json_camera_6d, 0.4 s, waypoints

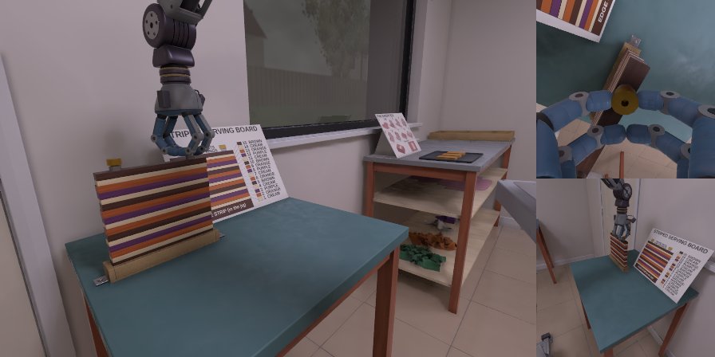R -181 -47 570, 5 97 22, 95 3 -32, 19, tips 19 -18 130, 18 17 131, -18 8 127, -18 -8 127. Base. Camera 1132, -4 -97 -23
{"arm": {"position": [-0.181, -0.047, 0.570], "rotation": [0.313, -0.222, 0.923, 0.949, 0.027, -0.315], "gripper": 0.019, "thumb": [0.019, -0.018, 0.130], "index": [0.018, 0.017, 0.131], "middle": [-0.018, 0.008, 0.127], "ring": [-0.018, -0.008, 0.127]}, "base": [0.000, 0.000, 0.000]}

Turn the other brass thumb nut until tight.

{"arm": {"position": [-0.181, -0.046, 0.570], "rotation": [0.307, -0.222, 0.925, 0.951, 0.027, -0.309], "gripper": 0.024, "thumb": [0.019, -0.021, 0.130], "index": [0.018, 0.020, 0.130], "middle": [-0.018, 0.013, 0.128], "ring": [-0.018, -0.013, 0.128]}, "base": [0.000, 0.000, 0.000]}
